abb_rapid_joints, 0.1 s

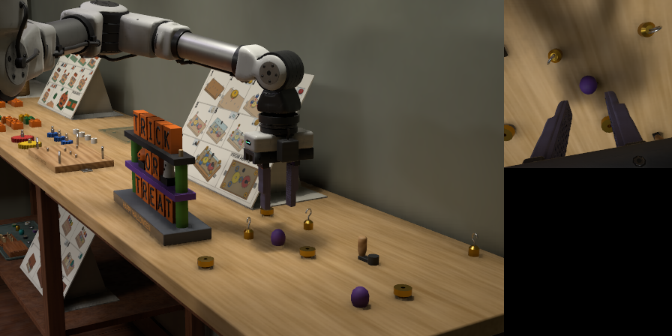R joints -47 96 99 111 87 80 35, 703 -60 80, 0 0 -100, 99 -13 0, 38. Torso joints 654. Base. Camera 16 -1101 434, 51 83 -23, 86 -52 0
MoveAbsJ [-47.3,95.8,98.8,110.7,87.4,79.5,34.6], vmax, fine, tool0;
g_MoveTo 37.9;
Set_torso [654.2];
Set_base [0.0,0.0,0.0];

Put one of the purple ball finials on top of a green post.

MoveAbsJ [-46.3,92.7,103.2,109.5,91.8,76.4,34.3], vmax, fine, tool0;
Set_base [0.1,0.2,0.0];
